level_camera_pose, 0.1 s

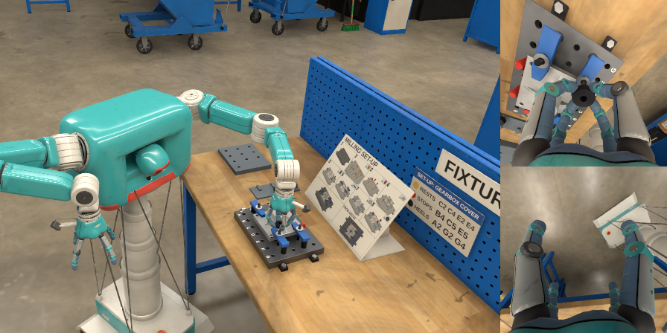R -388 913 967, -1 100 1, 49 0 87, 126, tips 0 -73 123, 72 0 123, 0 72 123, -72 0 123. L 161 955 1183, 0 100 0, 17 0 -99, 27, tips 0 20 122, 20 0 123, 0 -20 123, -20 0 123. Base. Camera 1079, 3 53 85, 100 -6 0
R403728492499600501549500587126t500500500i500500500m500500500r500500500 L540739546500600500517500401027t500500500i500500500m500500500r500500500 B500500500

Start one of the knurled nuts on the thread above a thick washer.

L540740546500600500517500401012t500488494i480500490m500520490r520500490
